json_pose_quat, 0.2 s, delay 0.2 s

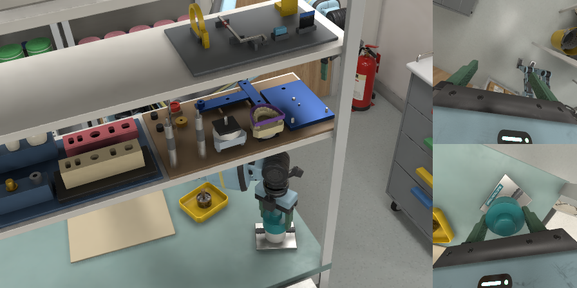R 651 -185 85, 0 1 -100, 99 14 0, 71. L 376 467 165, 0 0 -100, 0 -100 0, 110. Base. Camera 1254 -899 1161, -58 50 -64, 69 72 -7
{"right": {"position": [0.651, -0.185, 0.085], "rotation": [0.003, -0.654, -0.756, -0.003], "gripper": 0.071}, "left": {"position": [0.376, 0.467, 0.165], "rotation": [0.000, -1.000, 0.000, 0.000], "gripper": 0.110}, "base": [0.000, 0.000, 0.000]}

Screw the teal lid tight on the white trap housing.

{"right": {"position": [0.652, -0.186, 0.083], "rotation": [0.003, -0.692, -0.722, 0.002], "gripper": 0.062}, "left": {"position": [0.377, 0.466, 0.165]}}
